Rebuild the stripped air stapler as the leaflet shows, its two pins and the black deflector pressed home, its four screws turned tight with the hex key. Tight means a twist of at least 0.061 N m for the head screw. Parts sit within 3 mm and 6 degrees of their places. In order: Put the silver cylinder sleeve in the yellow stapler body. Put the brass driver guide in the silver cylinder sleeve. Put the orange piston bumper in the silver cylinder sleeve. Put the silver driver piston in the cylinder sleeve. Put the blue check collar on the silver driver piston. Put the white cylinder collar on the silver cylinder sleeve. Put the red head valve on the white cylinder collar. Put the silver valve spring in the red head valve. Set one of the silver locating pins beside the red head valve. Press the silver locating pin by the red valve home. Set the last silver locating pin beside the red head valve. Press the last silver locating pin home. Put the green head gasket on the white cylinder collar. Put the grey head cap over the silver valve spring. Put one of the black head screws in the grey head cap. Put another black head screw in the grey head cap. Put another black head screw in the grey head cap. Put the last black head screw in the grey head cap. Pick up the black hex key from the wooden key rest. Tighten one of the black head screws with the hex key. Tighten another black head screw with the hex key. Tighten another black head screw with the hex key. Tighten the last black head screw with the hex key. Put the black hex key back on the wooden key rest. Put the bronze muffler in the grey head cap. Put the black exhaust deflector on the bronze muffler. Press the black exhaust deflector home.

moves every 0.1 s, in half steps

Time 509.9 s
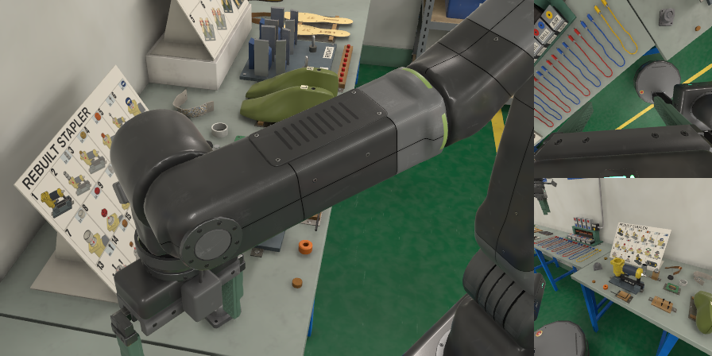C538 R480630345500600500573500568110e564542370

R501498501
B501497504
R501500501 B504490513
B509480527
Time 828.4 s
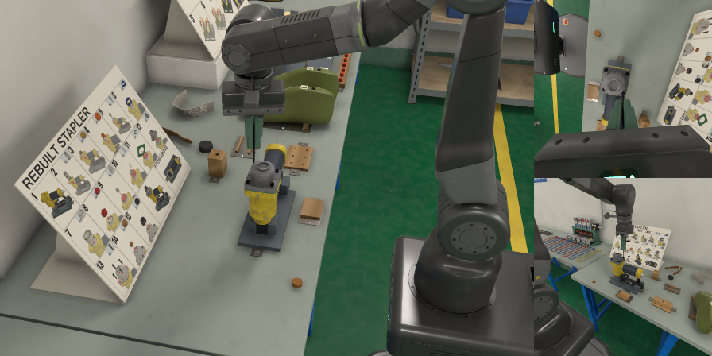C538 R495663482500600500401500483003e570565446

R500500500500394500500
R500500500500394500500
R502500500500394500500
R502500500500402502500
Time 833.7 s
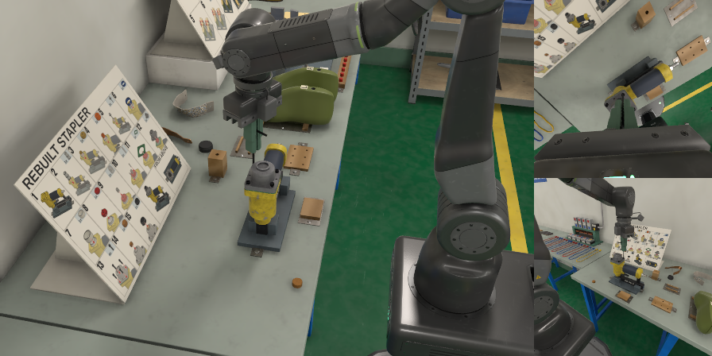C538 R495665482500600500574500568003e570565446

R502500500500602500500
R502500500500602500500
R502500500500602500500
R502500500500602500500
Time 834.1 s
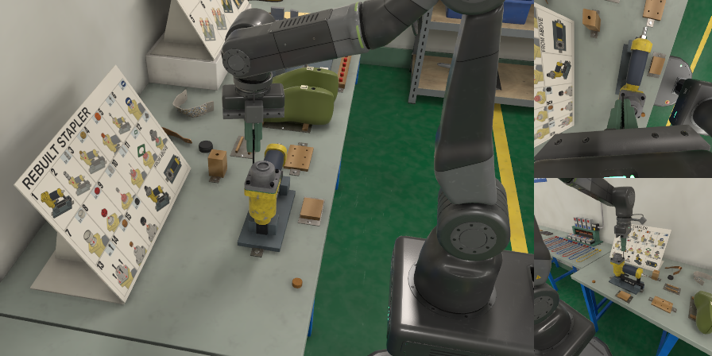C538 R495665482500600500600500496003e569565446

R502500500500602500500
R502500500500602500500
R502500500500596500500
R502500500500560500500
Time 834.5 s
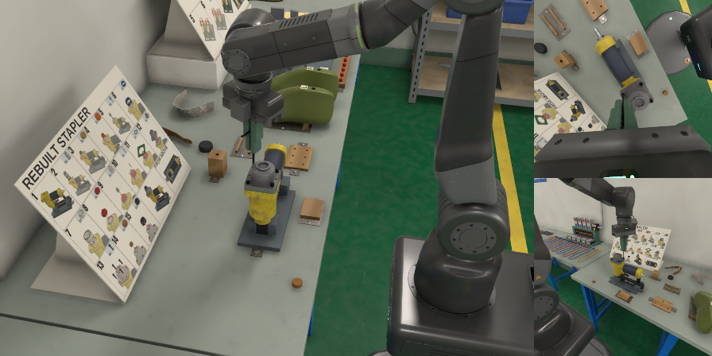C538 R495665482500600500573500432003e569565446

hold
R502500500500504500500
hold
hold
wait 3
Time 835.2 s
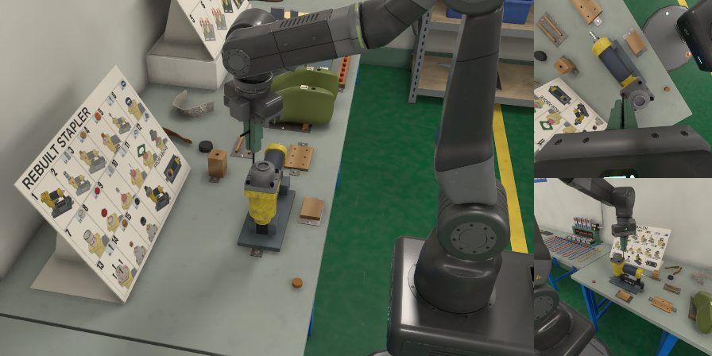C538 R495665482500600500571500429003e569565446

hold
R502498500500494500500
R502498500500486500500
R502498500500482500500
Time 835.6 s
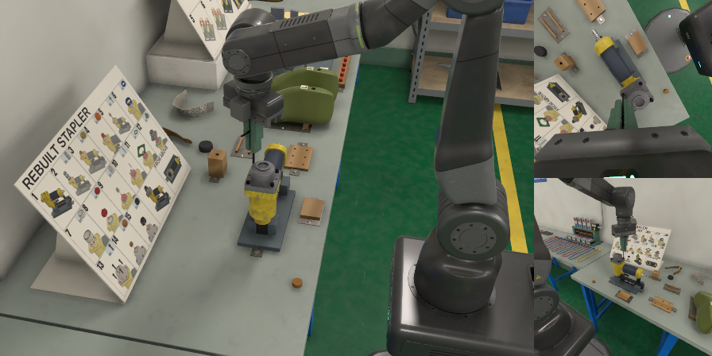C538 R495665482500600500574500433003e570565446

R502498500500482500500
R502490500500484500500
R502482498500478500500
R502478498500454500500
